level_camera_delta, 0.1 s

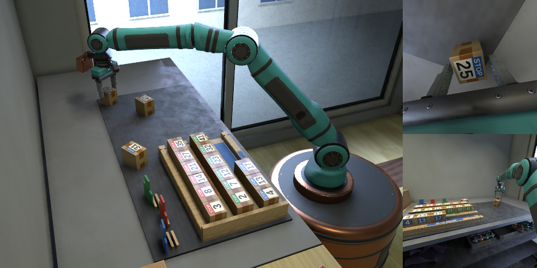R -390 786 1476, 0 100 0, -53 0 -85, 66. Camera 852, 0 56 83, 100 0 0

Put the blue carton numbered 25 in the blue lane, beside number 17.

R500506500500500500500
